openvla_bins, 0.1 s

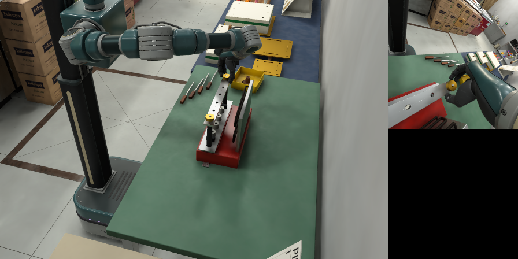R 123 -200 1360, 1 76 65, -41 -59 69, 39, tips 15 19 124, 24 72 125, 6 74 126, -10 40 61, -22 40 55. Base. Camera 918, 1 -76 -65

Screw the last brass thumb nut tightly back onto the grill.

128 128 128 129 94 99 102 128 128 128 128 128 128 128 128 128 128 127 128 127 128 129 128 128 128
